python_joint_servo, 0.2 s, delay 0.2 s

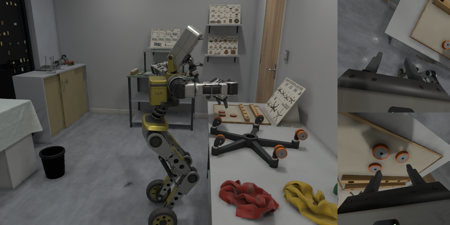R joints 91 7 -95 103 -118 71 -101, 427 111 87, 42 29 -86, -41 91 11, 68. L joints 84 111 -67 121 -84 82 12, 316 468 182, 37 0 -93, 0 -100 0, 62. Torso joints 315. Base. Camera -201 -1703 634, 12 94 -31, 99 -12 0
right.servo_j([1.593, 0.120, -1.663, 1.790, -2.065, 1.235, -1.757])
right.gripper.move(0.068)
left.servo_j([1.457, 1.940, -1.169, 2.120, -1.458, 1.427, 0.212])
left.gripper.move(0.062)
torso.move(0.315)
base.move(0.000, 0.000, 0.000)

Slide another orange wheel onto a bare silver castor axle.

right.servo_j([1.593, -0.053, -1.711, 1.626, -2.061, 1.233, -1.877])
left.servo_j([1.458, 1.940, -1.169, 2.120, -1.457, 1.427, 0.212])
